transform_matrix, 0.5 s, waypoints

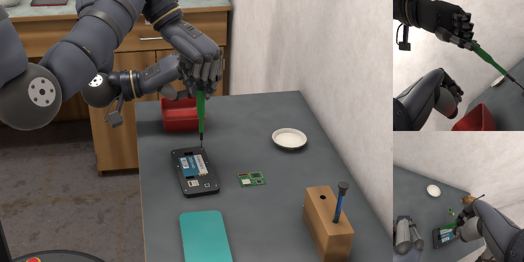R 457 -38 1021, 0 -12 -99, 93 -37 5, 3, tips 16 34 124, 16 59 125, 6 45 63, -10 43 56, -22 42 50. L 460 76 962, 84 25 -49, -51 3 -86, 0, tips 21 -44 80, 18 -48 125, 6 -43 74, -10 -40 67, -22 -39 60. Base. Camera 509 -868 1489, -6 83 -56, 100 7 -1
right matrix: 0.376 0.927 0.000 0.457 0.920 -0.373 -0.124 -0.038 -0.115 0.047 -0.992 1.021; gripper: 0.003; thumb: 0.016 0.034 0.124; index: 0.016 0.059 0.125; middle: 0.006 0.045 0.063; ring: -0.010 0.043 0.056; little: -0.022 0.042 0.050
left matrix: 0.198 -0.511 0.836 0.460 -0.969 0.027 0.246 0.076 -0.149 -0.859 -0.490 0.962; gripper: 0.000; thumb: 0.021 -0.044 0.080; index: 0.018 -0.048 0.125; middle: 0.006 -0.043 0.074; ring: -0.010 -0.040 0.067; little: -0.022 -0.039 0.060
base: 0.000 0.000 0.000

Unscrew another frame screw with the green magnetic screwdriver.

right matrix: 0.374 0.927 0.002 0.456 0.920 -0.371 -0.124 -0.038 -0.114 0.049 -0.992 1.018; gripper: 0.000; thumb: 0.017 0.052 0.118; index: 0.019 0.041 0.118; ring: -0.011 0.042 0.056
left matrix: 0.195 -0.520 0.831 0.460 -0.969 0.026 0.244 0.076 -0.148 -0.854 -0.499 0.962; index: 0.017 -0.048 0.124; middle: 0.006 -0.043 0.075
base: 0.001 0.000 0.001
